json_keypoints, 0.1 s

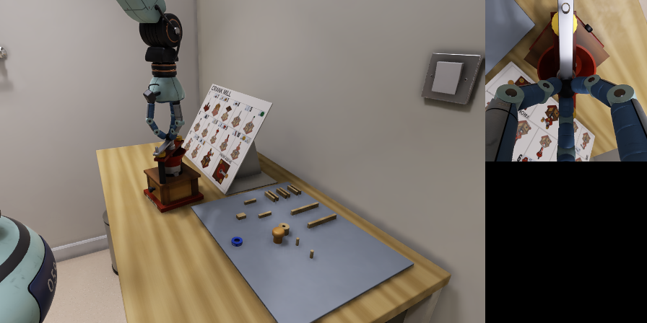R 383 252 194, 0 1 -100, -39 92 1, 13, tips 0 -14 146, 13 7 146, -12 7 146. Base. Camera 210 -494 428, 43 81 -39, 89 -46 3
{"arm": {"points": [382.8, 250.9, 313.8, 389.6, 236.7, 193.7, 376.8, 266.9, 193.9], "thumb": [0.0, -14.0, 146.0], "index": [13.0, 7.3, 145.9], "middle": [-12.5, 7.3, 145.5]}, "base": [0.0, 0.0, 0.000]}

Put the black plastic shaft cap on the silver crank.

{"arm": {"points": [382.9, 250.9, 312.9, 390.0, 235.7, 192.8, 376.4, 267.9, 193.0], "thumb": [0.0, -16.0, 146.0], "index": [15.0, 8.9, 145.9], "middle": [-14.5, 8.8, 145.5]}, "base": [-0.1, 0.0, 0.000]}
